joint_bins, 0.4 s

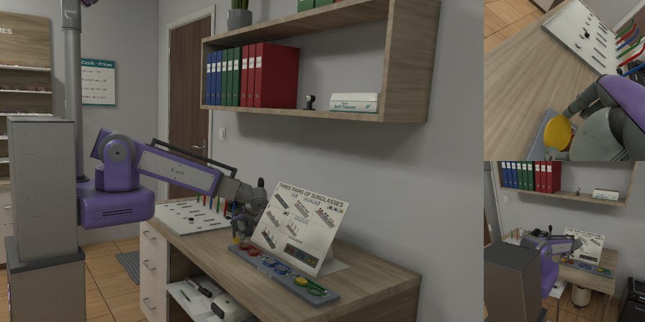R joints 16 70 57 38 -80 -111, 529 -25 69, 0 1 -100, 10 100 1, 18, tips 15 24 122, 15 82 123, 7 32 71, -8 29 65, -17 31 57. Torso joints 706. Base. Camera -307 -1211 618, 57 81 -15, 82 -57 4

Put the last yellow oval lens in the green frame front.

162 135 162 119 105 104 8 128 128 128 128 128 128 128 128 128 128 128 128 128 128 128 128 128 128 128
